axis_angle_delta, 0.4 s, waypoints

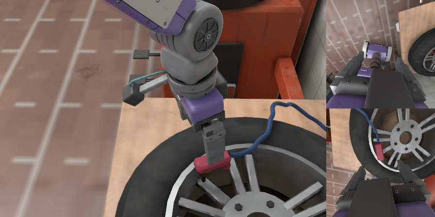R 387 -460 279, 12 -10 -99, -66 -75 0, 94. L 430 -2 453, 0 0 -100, 0 -100 0, 94. Camera 30 -586 735, 60 33 -73, 46 -89 -3

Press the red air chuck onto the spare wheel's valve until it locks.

done
